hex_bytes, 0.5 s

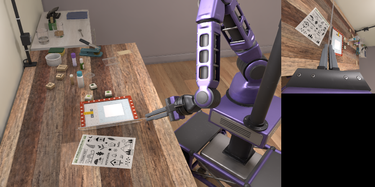R 34 636 737, -73 60 32, -22 -65 73, 3. Camera 795, 0 58 81, 100 0 0

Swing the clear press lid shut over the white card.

7EE97A80593A807928E5A
